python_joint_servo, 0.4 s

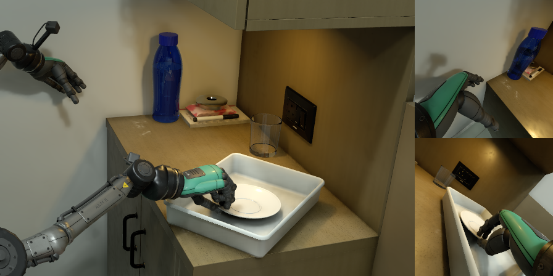R joints 38 34 -41 97 -8 -40 54, 667 -148 811, 57 6 -82, 82 9 57, 0, tips 15 34 124, 24 48 124, 6 50 122, -10 43 56, -22 42 51. L joints 3 9 14 144 -7 -90 76, 456 343 897, 61 -22 -76, -29 -96 4, 96, tips 15 12 123, 21 -106 124, 4 -106 125, -13 -107 122, -28 -104 102. Torso joints 195. Camera 203 -1184 1443, 34 85 -39, 93 -35 6
right.servo_j([0.669, 0.592, -0.711, 1.693, -0.138, -0.697, 0.944])
right.gripper.move(0.000)
right.move_thumb(0.015, 0.034, 0.124)
right.move_index(0.024, 0.048, 0.124)
right.move_middle(0.006, 0.050, 0.122)
right.move_ring(-0.010, 0.043, 0.056)
right.move_little(-0.022, 0.042, 0.051)
left.servo_j([0.052, 0.155, 0.248, 2.507, -0.123, -1.578, 1.327])
left.gripper.move(0.096)
left.move_thumb(0.015, 0.012, 0.123)
left.move_index(0.021, -0.106, 0.124)
left.move_middle(0.004, -0.106, 0.125)
left.move_ring(-0.013, -0.107, 0.122)
left.move_little(-0.028, -0.104, 0.102)
torso.move(0.195)

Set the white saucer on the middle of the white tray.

right.servo_j([0.677, 0.599, -0.719, 1.699, -0.109, -0.715, 0.930])
right.move_thumb(0.015, 0.033, 0.124)
right.move_index(0.025, 0.048, 0.124)
right.move_middle(0.007, 0.051, 0.123)
right.move_ring(-0.011, 0.042, 0.056)
right.move_little(-0.021, 0.041, 0.052)
left.servo_j([0.080, 0.202, 0.183, 2.472, -0.153, -1.572, 1.409])
